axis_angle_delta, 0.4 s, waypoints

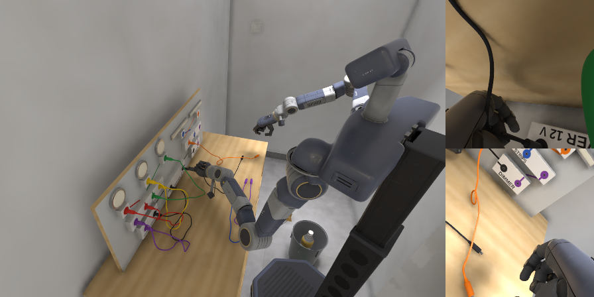R 556 -206 145, 8 -12 -99, 84 54 0, 11, tips 17 29 106, 18 66 108, 7 43 74, -10 40 66, -21 39 60. L 655 227 77, 89 46 1, -33 63 70, 12, tips 17 -28 106, 17 -66 108, 7 -43 74, -10 -40 66, -21 -40 59. Base. Camera -124 721 878, 59 -54 -59, -66 -75 2

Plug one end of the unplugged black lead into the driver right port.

right position: 0.0 0.0 0.0; thumb: 0.0 0.0 0.0; index: 0.0 0.0 0.0; middle: 0.0 0.0 0.0; ring: 0.0 0.0 0.0; little: 0.0 0.0 0.0
left position: 0.3 0.4 -0.1; rotation: 0.41 -0.61 -0.68 5.9; gripper: 0.3; thumb: 0.0 -0.4 0.0; index: 0.1 0.8 0.0; middle: 0.0 0.0 0.1; ring: 0.0 0.0 0.0; little: 0.0 0.0 0.0
base: 0.0 0.0 0.0
